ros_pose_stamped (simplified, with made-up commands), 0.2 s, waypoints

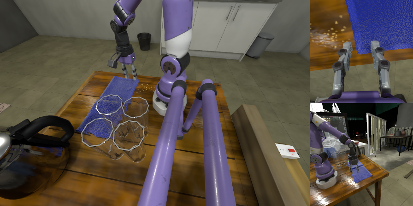R 197 -85 64, -3 3 -100, 99 -15 -3, 31. Camera 12 325 400, 10 -62 -78, -99 -16 0
pose: {position: {x: 0.1966, y: -0.0853, z: 0.0643}, orientation: {x: -0.759, y: -0.651, z: 0.002, w: 0.021}}
gripper: {position: 0.0311}

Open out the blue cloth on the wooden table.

pose: {position: {x: 0.1896, y: -0.1044, z: 0.0625}, orientation: {x: -0.726, y: -0.687, z: 0.001, w: 0.000}}
